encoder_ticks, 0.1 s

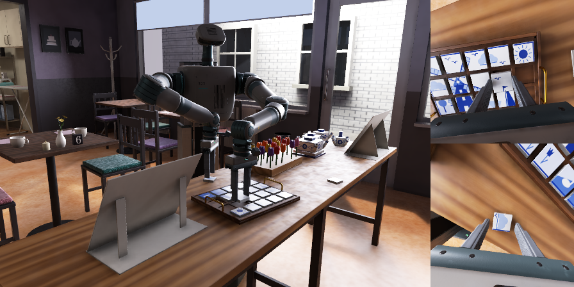R joints 93 23 -122 135 -111 66 62, 377 -95 779, 0 0 -100, 81 -59 0, 68. L joints 78 -4 -90 52 80 -83 77, 703 -81 787, 0 0 -100, 35 -94 0, 51. Torso joints 665. Base. Camera 1804 -591 1276, -91 33 -23, 34 94 1
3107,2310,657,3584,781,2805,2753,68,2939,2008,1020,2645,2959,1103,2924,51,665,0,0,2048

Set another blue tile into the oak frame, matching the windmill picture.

3088,2310,648,3573,759,2803,2753,68,2936,1942,1014,2508,2975,1066,2854,42,665,0,0,2048
